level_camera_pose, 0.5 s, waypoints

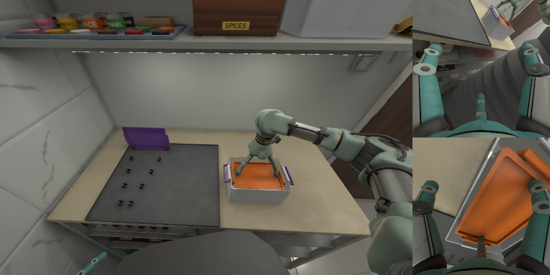R 213 534 410, 0 100 -1, -4 -1 -100, 142, tips 0 -87 144, 78 46 142, -80 47 141. L -242 529 37, 69 33 64, 44 -90 -2, 142, tips 0 82 147, 71 -41 147, -71 -41 147. Base. Camera 641, 0 67 74, 100 0 0
R553634353500600499496499400142t500500500i500500500m500500500 L440632259569533564544410498142t500500500i500500500m500500500 B500500500

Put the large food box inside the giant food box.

R553633352500600499496499400142i498498501m504497503 L440632259569532564544410498142
